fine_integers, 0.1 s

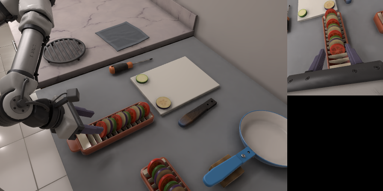R 470 -370 83, 65 -26 -71, -37 -93 0, 56. Base. Camera 258 -687 593, 55 38 -74, 60 -80 3
46964,-37025,8305,27349,-5201,11176,5590,0,0,0

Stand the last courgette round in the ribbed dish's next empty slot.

50178,-36559,9613,28312,-5421,9340,5590,9,-3,1
